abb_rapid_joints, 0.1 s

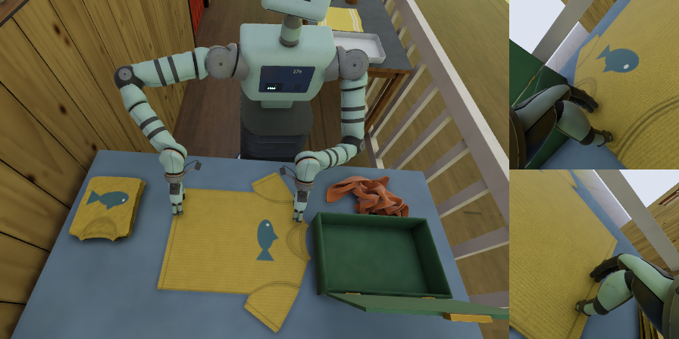R joints 39 89 -58 115 51 -49 82, 466 -387 819, 0 0 -100, 100 -8 0, 46, tips 13 10 105, 18 68 105, 4 69 105. L joints 42 18 -41 103 43 -109 85, 503 34 820, 0 0 -100, -100 9 0, 45, tips 12 -10 105, 17 -68 105, 4 -69 105. Torso joints 225. Base. Camera 863 -180 1697, -53 7 -85, 5 100 5
T_ROB_R: MoveAbsJ [38.7,88.5,-57.6,114.8,51.3,-48.9,81.6], vmax, fine, tool0;
T_ROB_R: g_MoveTo 45.7;
T_ROB_R: Set_thumb [12.6,10.2,104.7];
T_ROB_R: Set_index [17.6,68.4,105.5];
T_ROB_R: Set_middle [3.6,68.7,105.2];
T_ROB_L: MoveAbsJ [42.5,17.8,-40.9,103.3,43.3,-108.6,84.6], vmax, fine, tool0;
T_ROB_L: g_MoveTo 45.5;
T_ROB_L: Set_thumb [12.3,-10.4,104.8];
T_ROB_L: Set_index [17.5,-68.3,105.1];
T_ROB_L: Set_middle [3.6,-68.7,105.4];
Set_torso [225.5];
Set_base [0.0,0.0,0.0];

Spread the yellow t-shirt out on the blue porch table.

T_ROB_R: MoveAbsJ [38.5,88.2,-57.6,114.6,50.9,-49.0,82.0], vmax, fine, tool0;
T_ROB_R: g_MoveTo 45.8;
T_ROB_R: Set_thumb [13.0,10.5,104.4];
T_ROB_R: Set_index [17.6,68.6,105.5];
T_ROB_R: Set_middle [3.6,68.7,105.3];
T_ROB_L: MoveAbsJ [42.5,17.9,-41.0,103.1,43.1,-108.3,84.5], vmax, fine, tool0;
T_ROB_L: g_MoveTo 45.9;
T_ROB_L: Set_thumb [12.4,-10.1,104.8];
T_ROB_L: Set_index [17.4,-68.4,105.0];
T_ROB_L: Set_middle [3.7,-68.2,105.7];
